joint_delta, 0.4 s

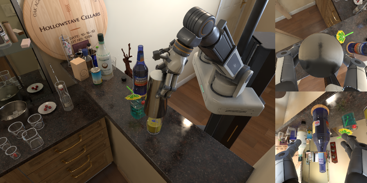R joints -58 118 35 -33 -79 -51, 447 216 184, 74 18 -64, -24 97 0, 108, tips 0 -63 146, 12 62 147, -12 62 147. L joints 43 129 125 12 -107 69, 456 486 248, 39 10 -91, 28 -96 2, 67, tips 0 42 145, 12 -41 147, -12 -43 146. Torso joints 690. Camera 489 951 634, 6 -75 -66, -100 -8 0

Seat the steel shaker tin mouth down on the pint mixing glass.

R500500500500500500499t500500500i500500500m500500499 L500491494499508498485t500467491i500528494m500527496
